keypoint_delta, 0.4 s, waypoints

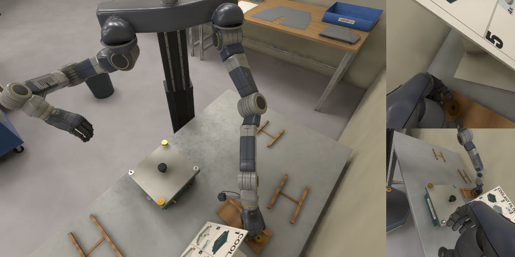R -469 595 498, -1 100 0, 100 1 -4, 40, tips 15 19 124, 21 74 126, 4 74 125, -13 75 122, -28 76 109. L 164 887 209, 0 100 0, -16 0 99, 25, tips 15 -19 124, 15 -74 125, 6 -44 74, -10 -40 66, -22 -39 60. Base. Camera 916, -4 76 65, 100 5 0

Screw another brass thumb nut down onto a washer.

R500500500495500500504500500t500500500i500499500m500500500r500500500l500500500 L499502500502500496500500506t500496500i500503500m500500500r500499500l500500500 B500500500
